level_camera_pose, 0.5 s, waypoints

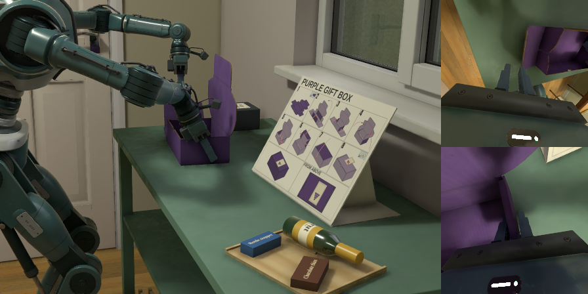R -18 556 1790, 46 89 6, 22 -5 -97, 19. L -128 450 2161, 3 95 -32, 6 -33 -94, 18. Base. Camera 581, 0 28 96, 100 -2 0
R496639698546589506522495403019 L468613790503595468506467406018 B500500500

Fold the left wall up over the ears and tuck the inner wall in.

R496642698548588505521494402019 L468614796507594465520465409018
